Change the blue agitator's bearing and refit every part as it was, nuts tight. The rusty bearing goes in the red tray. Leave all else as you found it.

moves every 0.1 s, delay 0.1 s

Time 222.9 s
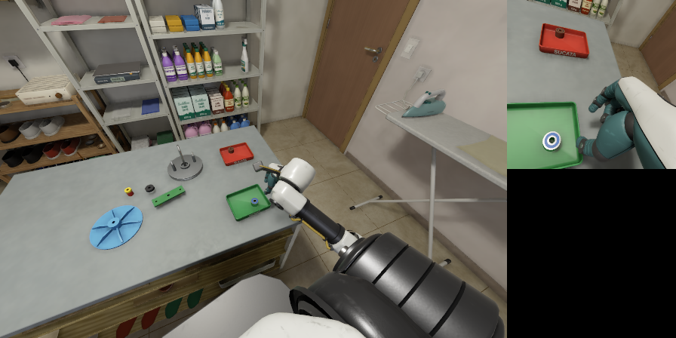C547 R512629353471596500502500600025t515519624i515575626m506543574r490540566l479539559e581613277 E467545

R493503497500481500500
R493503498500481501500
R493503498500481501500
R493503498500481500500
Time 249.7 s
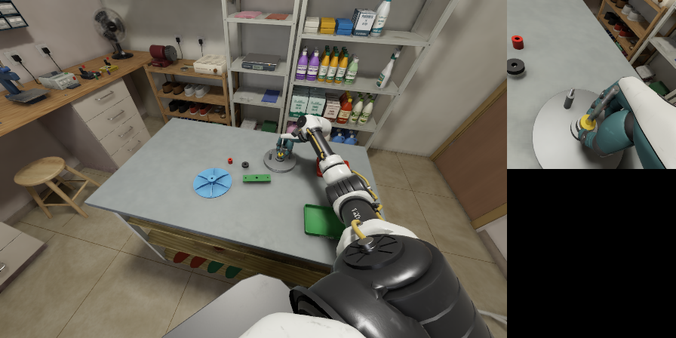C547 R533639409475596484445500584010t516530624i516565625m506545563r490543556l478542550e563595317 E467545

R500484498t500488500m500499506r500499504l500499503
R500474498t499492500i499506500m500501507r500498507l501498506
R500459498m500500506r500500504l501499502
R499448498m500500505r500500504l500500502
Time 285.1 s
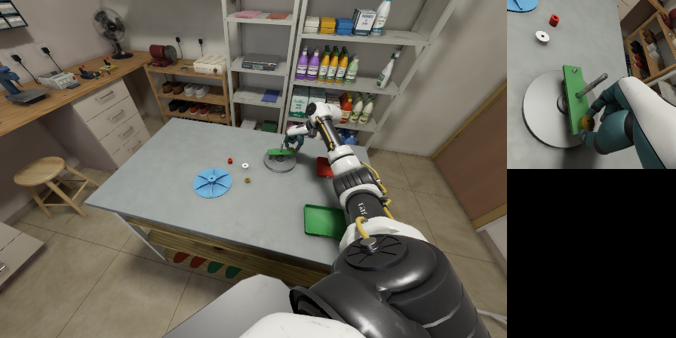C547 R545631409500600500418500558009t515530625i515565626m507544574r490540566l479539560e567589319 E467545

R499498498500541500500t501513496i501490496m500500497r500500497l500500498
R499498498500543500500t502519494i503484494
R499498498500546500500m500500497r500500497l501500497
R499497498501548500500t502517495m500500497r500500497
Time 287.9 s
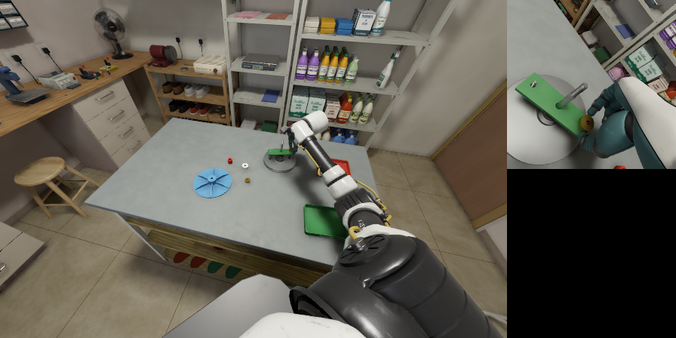C547 R545630409501600500475501597016t515525625i515568625m507544568r490541560l478540555e569600309 E467545

R499499499500456501500m499501503r500500504l500500502
R500498499500458501500m500500502l500500502
R500498499500458501500m500500502r500500502
R499498499500464501500m500500502l501500502
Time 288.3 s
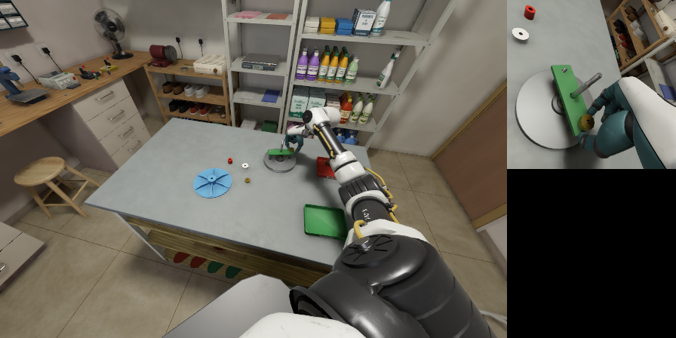C547 R545630409501600500424501565016t515525625i515569625m506544571r490540565l478540557e571592315 E467545

R497498498500478500500m500500502
Rm500500502
R500498497l500499501
hold
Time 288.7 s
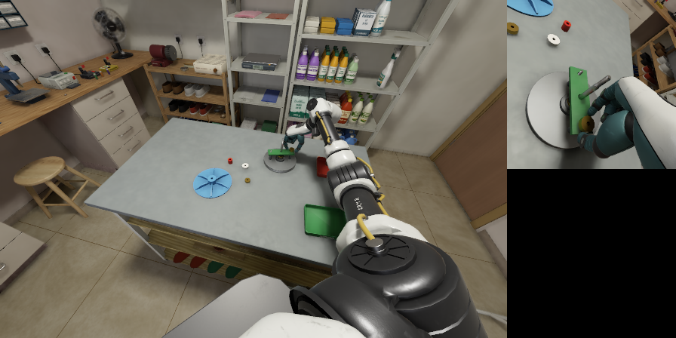C547 R544631409500600500410500543016t515525625i515569625m506544573r490540566l479540559e563586322 E467545

hold
hold
R499498499501504500500t500506500i500496500
R499498498501510500500
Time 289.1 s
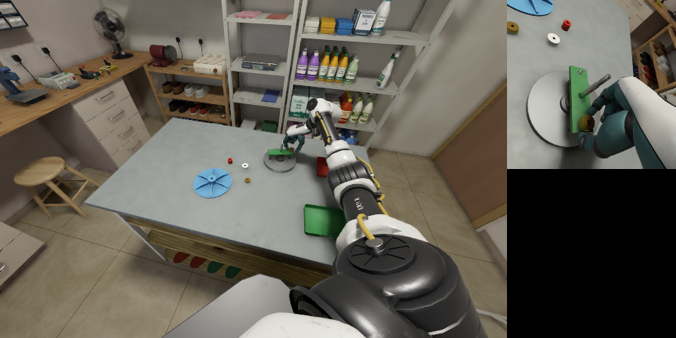C547 R545631409500600500410500543016t515525625i515569625m506544574r490540566l478539559e563586322 E467545

R501498498500521500500t500506500i500496500
R500498498500531500500t500501500i500495500
R500498498500538500500t501503499i500498499
R499498497501542500500t502509498i501492498m500500499r500500499l501501499
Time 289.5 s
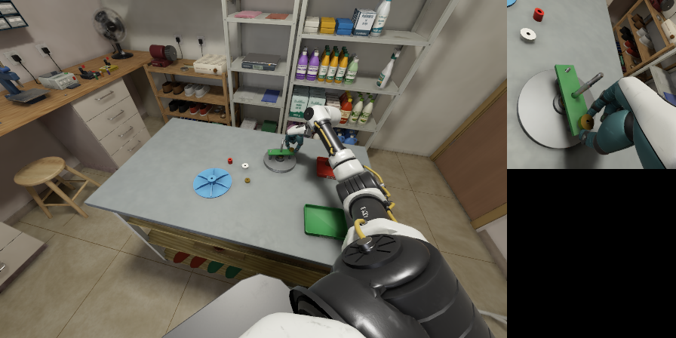C547 R545631409501600500428501570010t514530625i515565626m506544574r490540566l478539559e569591316 E467545

R498498497501544501500t502515495i502487495m500500497r500500497l501501497
R498497498501546501500t503517495i503484495
R498497498500549501500m500500497r500500497l501500497
R498497499500553500500t504516495i502484495m500500497r500500497
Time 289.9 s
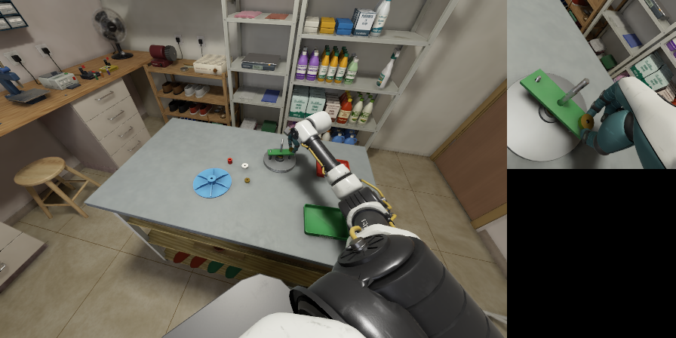C547 R545631409500600500482500598006t513532624i516563625m506544571r490540563l479540557e571598309 E467545

R498497499500556500500m500500497l500500498
R497497499500559500500m500500497r500500497l500500498
R498497499500559500500
R498497499499557499500t505518494i502486495m500500497r500501497l500501498
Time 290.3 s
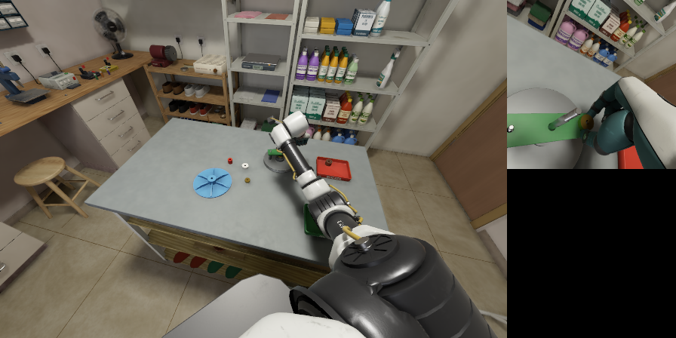C547 R545631409499600501556500583007t513531624i515563625m506544568r490540560l479540554e553606311 E467545

R498497499499555499500
R498497499499540499500
R498497499500519499500m500500497r500501498l500501498
hold
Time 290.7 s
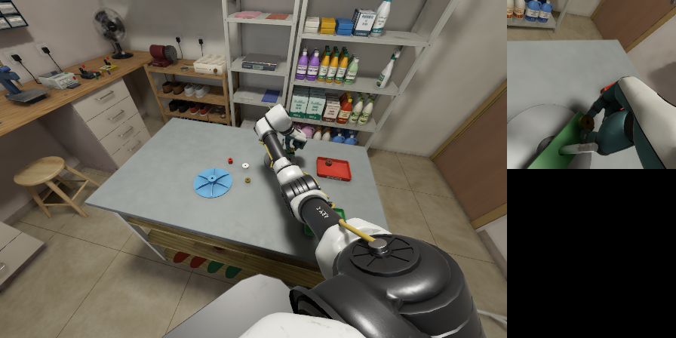C547 R545631409500600500594500533007t513531624i515563625m507544565r490541558l478541552e533599320 E467545

hold
R500497500500496500500t505516495i502487496m500501499r500501499
R500497501499491500500t503507498i501494498m500501500
R500496501499479501500t500499500i500501500m500500501r500500501
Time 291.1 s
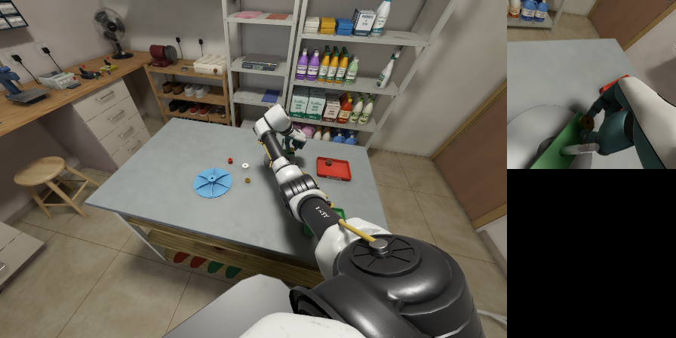C547 R545631409501600501594499535007t513531624i515563625m507545562r490542556l478542551e532598321 E467545

R500496501500468501500t500498500i500503500r500499501
R500497500500455501500t500497500i500504500
R501497499500446500500
R500497498500442500500i500501500
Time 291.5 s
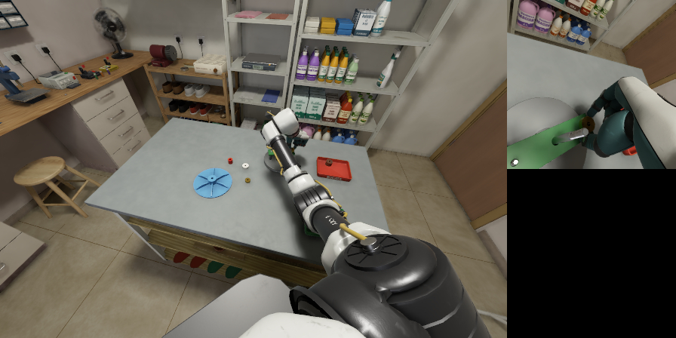C547 R545631409500600500567500575013t513527624i515566625m507545563r490541557l478542551e542604315 E467545

R499497498500441500500i500499500
R499497499499442500500
R499498499499445500500t501498500i500501500m500499504r500500503l500500503
R499498499500449501500t502498500m500499507r500499504l500499503
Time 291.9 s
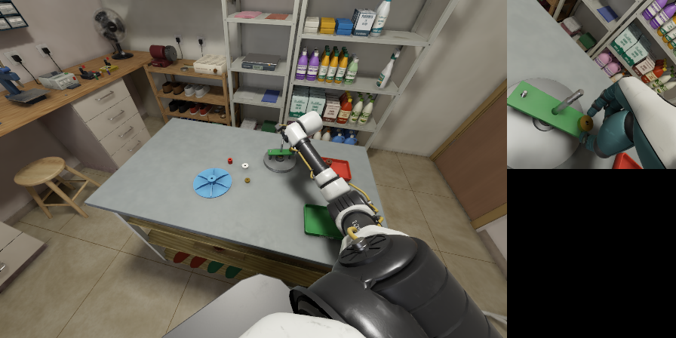C547 R545630409501600500493500600013t513527624i515566625m507544564r490541557l478542551e565602310 E467545

R499498499500452501500m500499507l501498506
R500498499500456501500r500499505l500499503
R500498499500457501500m500500504
R500498499500458501500r500500504l500500502
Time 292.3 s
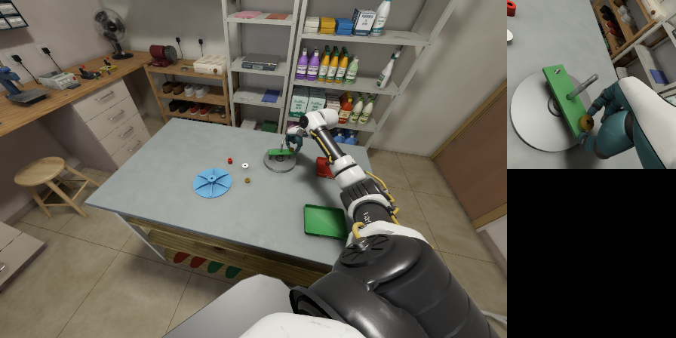C547 R545631409501600500434501575015t514525624i515568625m507543571r490540563l478540556e572594313 E467545

R498498499500463501500
R497498498500478501500m499501501r500500502
Rl501500501
Rl501500501
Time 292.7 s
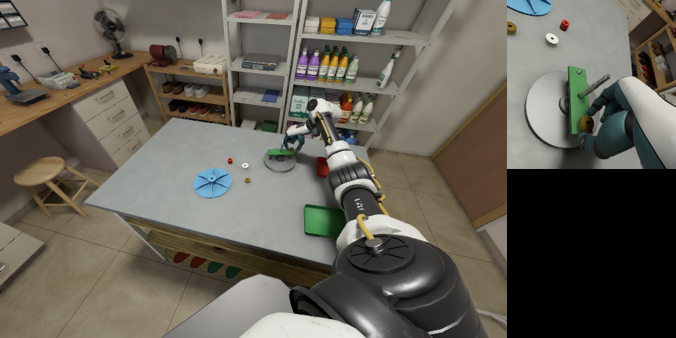C547 R545631409500600500410500543016t514525624i515568625m506543574r490540566l478540558e563587322 E467545

Rm500500501
Rl500499501
hold
R499498498500501500500t501505500i500497500
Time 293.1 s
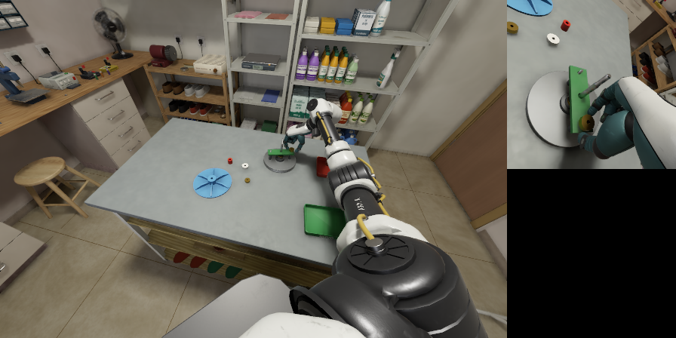C547 R545631409500600500410500543016t514525624i515568625m506543574r490540566l479539559e563587322 E467545

R499498498500505500500
R500497498500512499500
R500497498500524499500t500499500i500497500
R500498498500534500500i500497500
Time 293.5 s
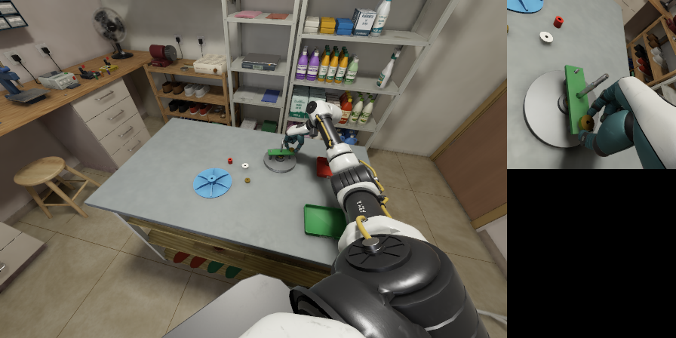C547 R545631409501600500415501553011t515529624i516566625m506543574r490540566l479539559e565588320 E467545

R499498497501539501500i500497500
R499498498501542500500t500502500i500499500
R499498498500545500500t501509498i501493498m500500498r500501498l500501499
R499498498500547500500t502515496i502487496m500500497r500500497l501500497
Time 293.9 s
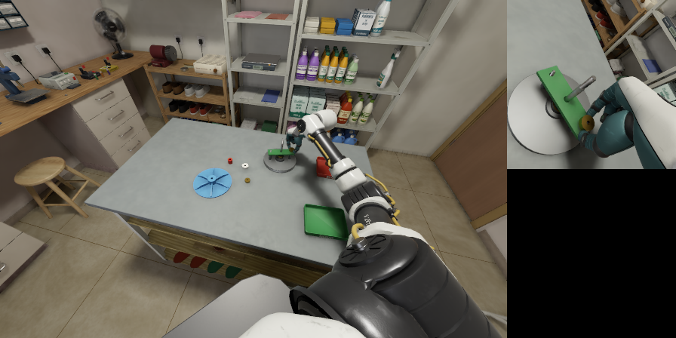C547 R545631409500600500456500590011t515528624i516565625m506543574r490540566l479539559e573595311 E467545

R500498498501549500500t502516495i502484495m500500497l501500497
R500498499501553500500i502484495m500500497r500500497l501501497
R499498498500557500500m500500497r500500497l501500498
R499498498499559500500t501515496m500500497r500500497l500500498
